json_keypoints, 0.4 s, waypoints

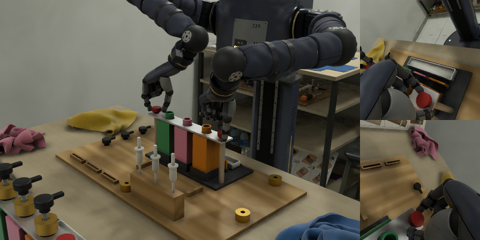R 523 -59 956, 0 0 -100, 36 -93 0, 16, tips 17 26 124, 15 68 126, 6 45 63, -10 43 56, -22 42 51. L 566 187 955, 0 0 -100, 72 69 -1, 16, tips 16 -25 124, 15 -67 125, 7 -45 62, -10 -43 56, -22 -41 51. Base. Camera 1445 732 1371, -74 -57 -35, -61 79 0
{"right": {"points": [522.9, -58.7, 1076.2, 517.0, -42.1, 956.2, 529.7, -75.3, 956.2], "thumb": [17.0, 25.9, 124.1], "index": [14.8, 67.6, 126.1], "middle": [6.1, 45.3, 62.5], "ring": [-10.0, 42.6, 55.8], "little": [-21.8, 42.2, 51.0]}, "left": {"points": [566.7, 187.8, 1075.1, 579.2, 199.8, 955.0, 553.3, 174.8, 955.2], "thumb": [15.9, -25.0, 124.5], "index": [15.0, -66.8, 125.1], "middle": [6.8, -45.1, 62.2], "ring": [-10.1, -43.0, 55.9], "little": [-21.8, -41.4, 50.8]}, "base": [0.0, 0.0, 0.000]}

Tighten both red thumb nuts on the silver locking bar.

{"right": {"points": [522.6, -58.6, 1076.9, 503.8, -51.3, 956.9, 541.6, -66.0, 956.9], "thumb": [15.5, 21.8, 124.1], "index": [14.7, 72.1, 125.0], "middle": [6.1, 43.4, 72.5], "ring": [-10.0, 40.6, 61.5], "little": [-20.8, 40.1, 56.9]}, "left": {"points": [566.6, 188.8, 1074.9, 566.2, 208.5, 954.9, 565.8, 168.9, 954.9], "thumb": [14.9, -22.9, 124.5], "index": [14.9, -69.8, 125.1], "middle": [5.8, -44.3, 71.3], "ring": [-10.0, -40.1, 61.6], "little": [-20.8, -39.4, 54.8]}, "base": [0.1, 0.0, 0.000]}
